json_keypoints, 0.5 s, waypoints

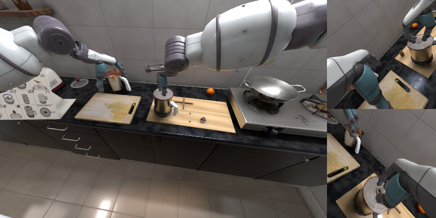R 684 97 184, -1 1 -100, 94 35 -1, 21, tips 21 35 153, 34 77 154, 8 77 154. L 647 351 233, 0 0 -100, -94 34 0, 119, tips 22 19 149, 30 -134 151, 6 -136 152. Base. Head 10 47. Camera 213 14 547, 67 12 -73, 17 -99 0
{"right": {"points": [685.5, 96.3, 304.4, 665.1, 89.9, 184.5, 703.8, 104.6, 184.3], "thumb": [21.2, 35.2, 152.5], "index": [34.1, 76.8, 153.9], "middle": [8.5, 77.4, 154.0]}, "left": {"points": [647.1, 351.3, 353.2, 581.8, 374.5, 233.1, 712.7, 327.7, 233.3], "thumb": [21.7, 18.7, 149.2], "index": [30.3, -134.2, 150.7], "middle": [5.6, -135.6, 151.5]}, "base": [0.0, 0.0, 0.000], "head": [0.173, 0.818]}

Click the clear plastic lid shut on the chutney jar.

{"right": {"points": [685.0, 96.2, 306.5, 663.0, 89.2, 186.6, 704.9, 105.0, 186.4], "thumb": [21.1, 34.1, 152.6], "index": [34.5, 78.9, 154.1], "middle": [8.6, 79.5, 154.3]}, "left": {"points": [646.6, 351.2, 353.2, 581.3, 374.4, 233.1, 712.2, 327.6, 233.3], "thumb": [21.5, 18.1, 149.3], "middle": [5.6, -135.4, 151.6]}, "base": [-0.1, 0.0, 0.000]}
